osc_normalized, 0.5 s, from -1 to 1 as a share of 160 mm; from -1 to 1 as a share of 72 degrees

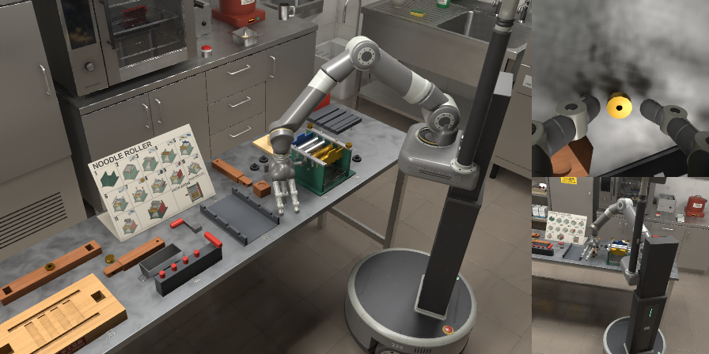R 564 309 878, -2 3 -100, -60 80 4, 41, tips 0 -33 176, 30 125 157, 0 31 178, -30 125 157. Base. Camera 1 1775 2115, 32 -74 -59, -92 -40 1

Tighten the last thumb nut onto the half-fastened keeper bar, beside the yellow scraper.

[0.001, 0.003, -0.020, 0.000, 0.000, 0.000, 0.70, 0.000, 0.074, 0.000, 0.000, 0.000, 0.000, 0.000, -0.076, 0.000, 0.000, 0.000, 0.000, 0.000, 0.000, 0.000]
